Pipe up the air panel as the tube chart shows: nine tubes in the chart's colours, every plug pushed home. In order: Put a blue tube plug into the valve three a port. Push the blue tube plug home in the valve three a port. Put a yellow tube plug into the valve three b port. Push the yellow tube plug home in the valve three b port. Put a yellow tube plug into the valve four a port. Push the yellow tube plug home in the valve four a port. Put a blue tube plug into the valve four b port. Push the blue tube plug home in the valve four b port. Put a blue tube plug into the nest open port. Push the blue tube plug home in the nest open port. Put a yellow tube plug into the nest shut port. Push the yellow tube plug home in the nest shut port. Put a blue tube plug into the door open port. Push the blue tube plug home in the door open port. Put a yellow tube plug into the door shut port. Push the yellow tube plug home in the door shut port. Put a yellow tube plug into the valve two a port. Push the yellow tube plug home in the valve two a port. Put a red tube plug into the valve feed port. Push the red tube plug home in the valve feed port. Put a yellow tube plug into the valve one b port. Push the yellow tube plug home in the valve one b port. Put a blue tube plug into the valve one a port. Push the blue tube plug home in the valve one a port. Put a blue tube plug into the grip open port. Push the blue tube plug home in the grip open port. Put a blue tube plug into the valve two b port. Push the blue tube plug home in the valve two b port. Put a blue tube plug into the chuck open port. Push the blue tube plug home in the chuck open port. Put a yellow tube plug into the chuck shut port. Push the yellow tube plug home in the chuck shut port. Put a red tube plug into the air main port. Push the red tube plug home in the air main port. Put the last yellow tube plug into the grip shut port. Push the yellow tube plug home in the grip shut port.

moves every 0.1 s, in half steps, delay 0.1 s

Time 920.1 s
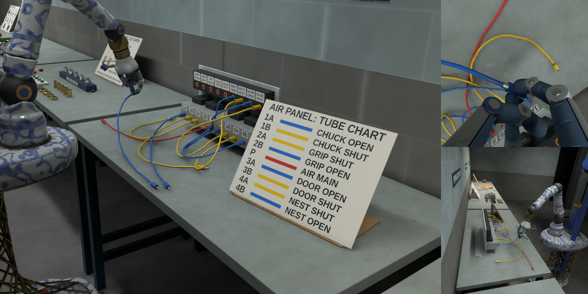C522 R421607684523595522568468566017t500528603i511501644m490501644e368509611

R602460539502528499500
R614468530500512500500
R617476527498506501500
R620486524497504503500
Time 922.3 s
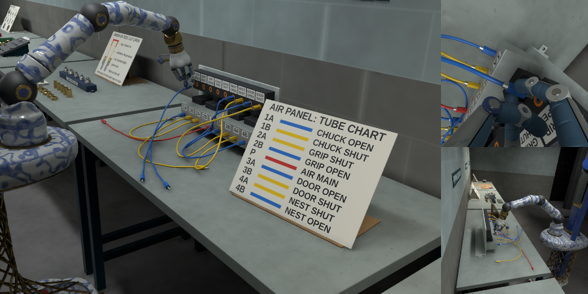C522 R469607700525595517577470556017t500528603i511501644m490501644e398537631

R510502505
R508498506
R506498504
R506500504
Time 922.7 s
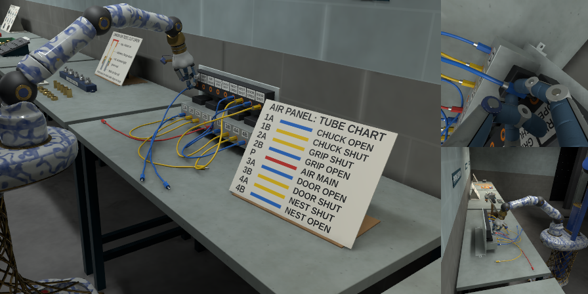C522 R472608701525595518577469556017t500528603i511501644m490501644e400540633

hold
hold
hold
hold
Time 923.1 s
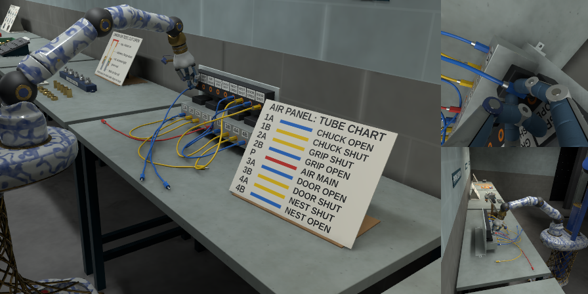C522 R472608702525595518577469556017t500528603i511501644m490501644e400541633

hold
hold
hold
hold
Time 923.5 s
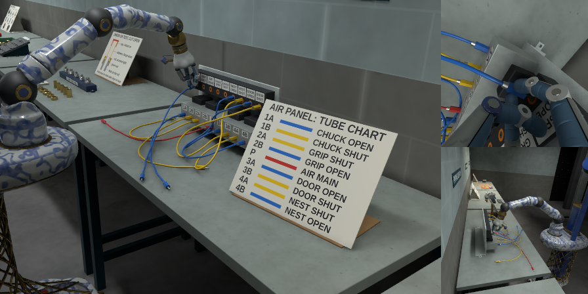C522 R472608702525595518577469556017t500528603i511501644m490501644e400541633

hold
hold
hold
hold
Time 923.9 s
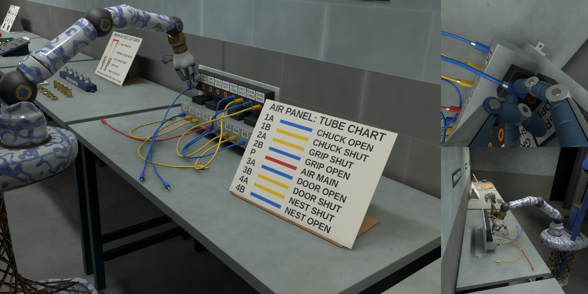C522 R472608702525595518577469556017t500528603i511501644m490501644e400541633

hold
hold
hold
hold
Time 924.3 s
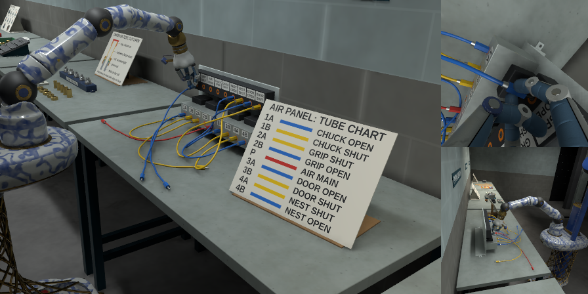C522 R472608702525595518577469556017t500528603i511501644m490501644e400541633

hold
hold
hold
hold
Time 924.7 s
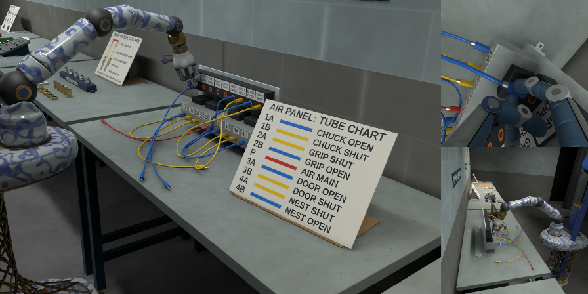C522 R472608702525595518577469556017t500528603i511501644m490501644e400541633

hold
hold
hold
hold
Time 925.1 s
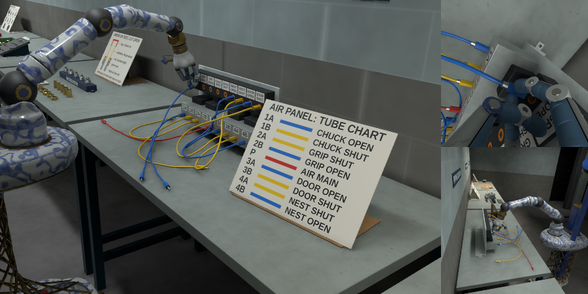C522 R472608702525595518577469556017t500528603i511501644m490501644e400541633

hold
hold
hold
hold
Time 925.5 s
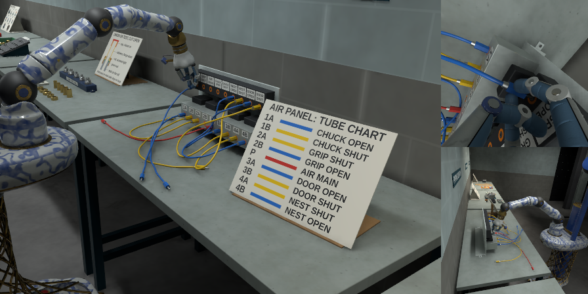C522 R472608702525595518577469556017t500528603i511501644m490501644e400541633

hold
hold
hold
hold
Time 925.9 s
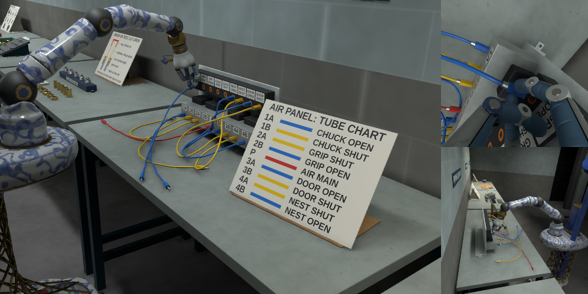C522 R472608702525595518577469556017t500528603i511501644m490501644e400541633

hold
hold
hold
hold
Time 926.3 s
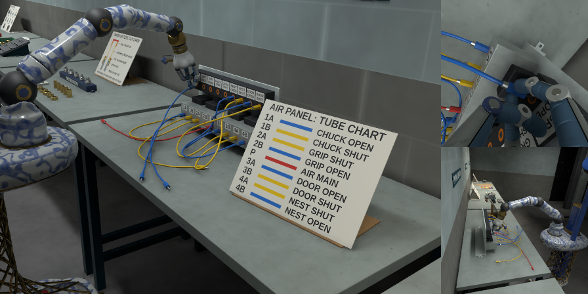C522 R472608702525595518577469556017t500528603i511501644m490501644e400541633

hold
hold
hold
hold
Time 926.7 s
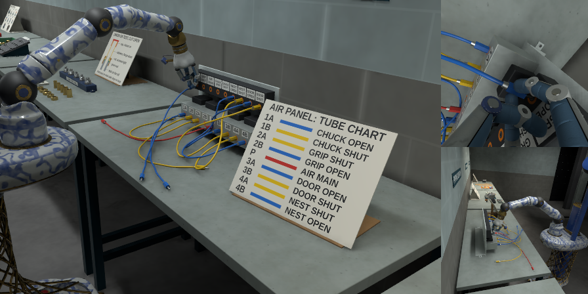C522 R472608702525595518577469556017t500528603i511501644m490501644e400541633

hold
hold
hold
hold
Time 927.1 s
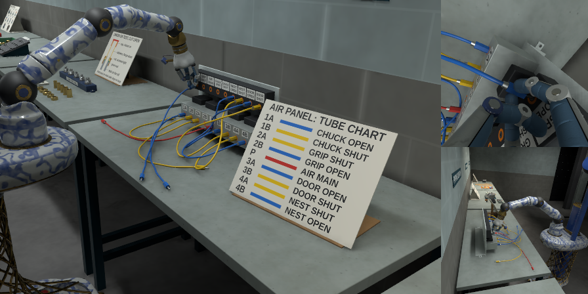C522 R472608702525595518577469556017t500528603i511501644m490501644e400541633

hold
hold
hold
hold
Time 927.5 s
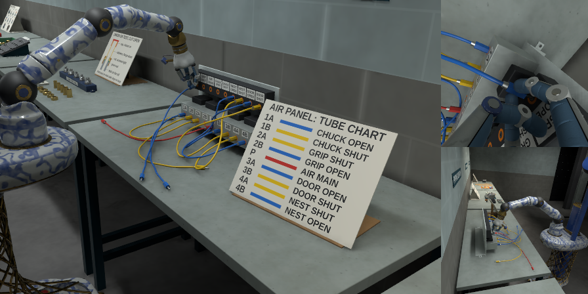C522 R472608702525595518577469556017t500528603i511501644m490501644e400541633

hold
hold
hold
hold
hold
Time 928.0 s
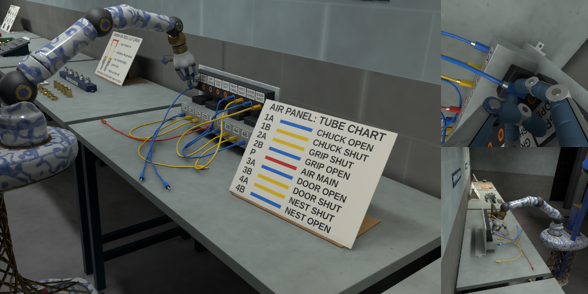C522 R472608702525595518577469556017t500528603i511501644m490501644e400541633

hold
hold
hold
hold
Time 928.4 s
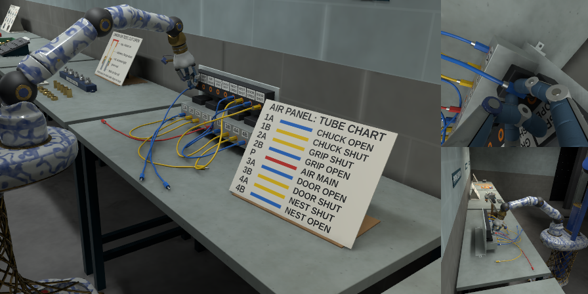C522 R472608702525595518577469556017t500528603i511501644m490501644e400541633

hold
hold
hold
hold
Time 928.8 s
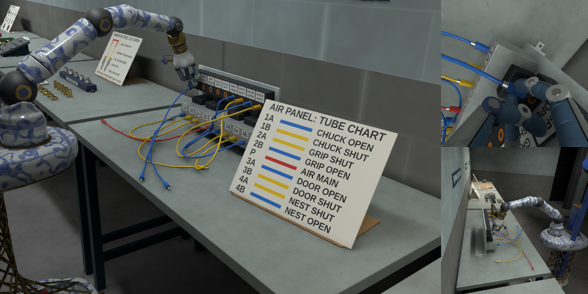C522 R472608702525595518577469556017t500528603i511501644m490501644e400541633

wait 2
R500498500
R500494500
R500490500
R500488500
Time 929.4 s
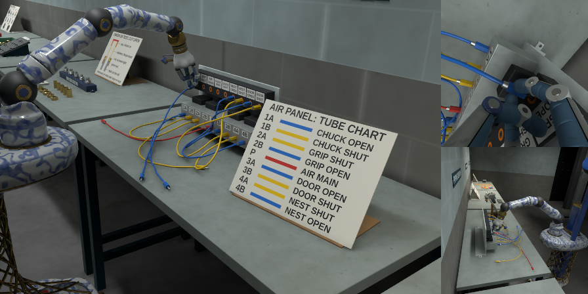C522 R472607702525595518577469556017t500528603i511501644m490501644e400541633

R501488502
R501490502
R503494503
R503496503
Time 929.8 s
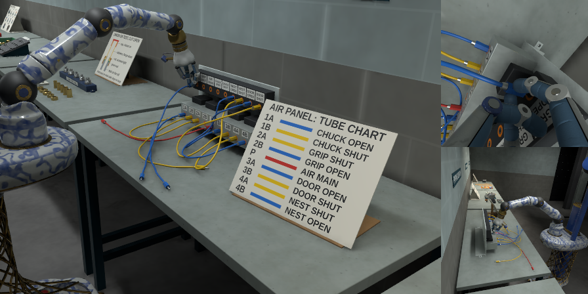C522 R472606702525595518577470556017t500528603i511500644m489500644e400541633

R506496504
R508498504
R508500506
R508500506
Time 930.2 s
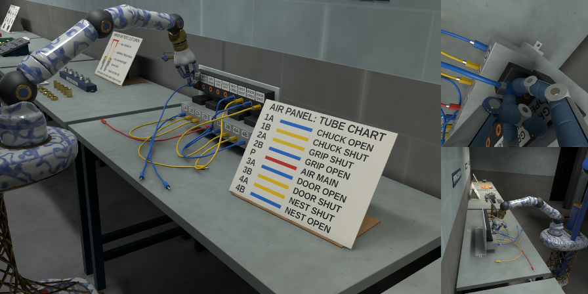C522 R473605703524595518577470556018t500528603i511499643m489498643e401543634

R508498504501500497500
R505498502506500492500t500500498
R502500499508500487500t500499494
R499500496511500483500
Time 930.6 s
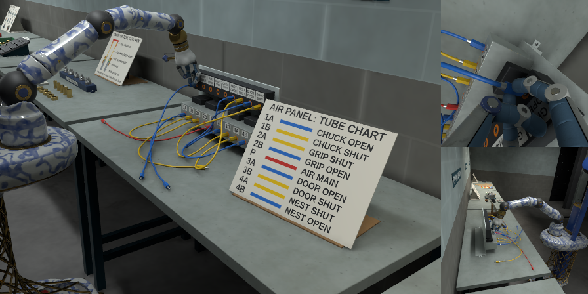C522 R474606703527594519577467555017t500528603i511499643m489498643e400542634

R496498495512500485500t500500498
R496496495507502491500
hold
hold
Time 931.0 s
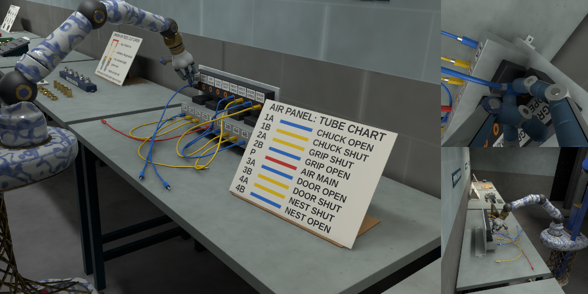C522 R473606703535590525573457553017t500528598i511499643m489499644e396534630

hold
Rt500500502i509505499m491505499
Rt500500503
Rt500500503i509505499m491505499
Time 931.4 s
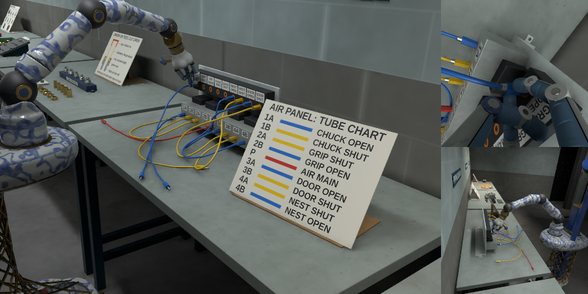C522 R473606703535590525573457552018t500528599i512500643m489499643e396534630

R500502500t500500502i508507501m492507501
Ri501505503m498505503
Ri498504504m502504504
Rt500500499i496502503m504502503
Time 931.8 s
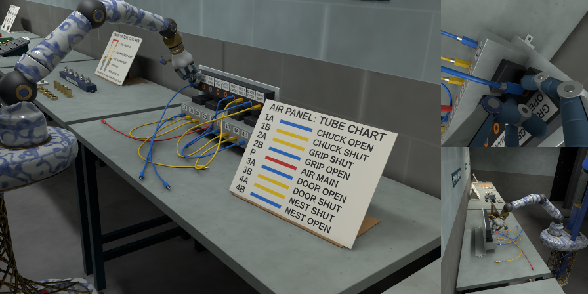C522 R473606703536590525573456552032t500528602i521507643m479507643e396534630

Rt500500498
Rt500500499
Rm501501500
Rt500500501
Ri499500500
